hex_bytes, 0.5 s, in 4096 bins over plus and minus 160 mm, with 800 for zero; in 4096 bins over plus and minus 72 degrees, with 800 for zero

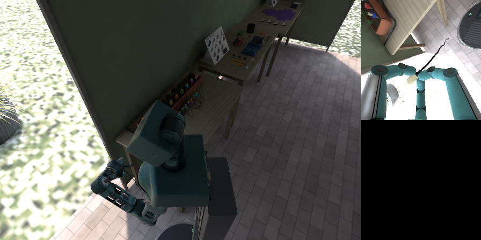R -340 1033 586, 0 88 47, -25 45 -85, 5, tips 0 -20 139, 3 2 135, -8 5 134. Base. Camera 2154, -1 73 68, 100 1 0

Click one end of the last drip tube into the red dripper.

8F04282EA9BA795A98E6A800800800800800800800800800800800800
